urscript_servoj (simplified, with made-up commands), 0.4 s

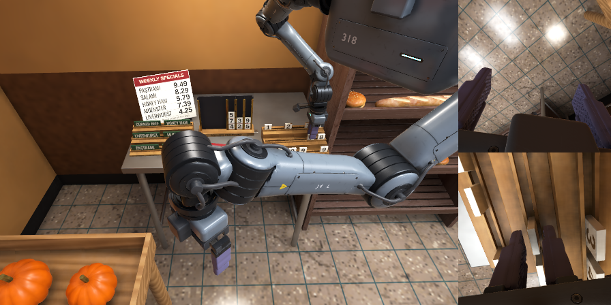R joints -43 51 -80 96 43 -32 -86, -212 -278 69, 0 0 -100, -62 -79 0, 22. L joints 38 -16 -20 75 0 -115 25, 568 -3 392, 0 0 -100, 0 -100 0, 94. Torso joints 669. Base. Camera 696 232 857, -47 -57 -68, -76 65 -2
right: servoj([-0.7567, 0.8869, -1.4036, 1.6789, 0.7582, -0.5593, -1.5023])
right: rq_move(196)
left: servoj([0.6578, -0.2797, -0.3455, 1.3043, 0.0035, -2.0101, 0.4379])
left: rq_move(0)
set_torso([0.669])
set_base([0.000, 0.000, 0.0000])

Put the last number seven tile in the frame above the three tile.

right: servoj([-0.7545, 0.8856, -1.4037, 1.6750, 0.7555, -0.5583, -1.5057])
right: rq_move(255)
set_base([0.000, 0.000, -0.0003])
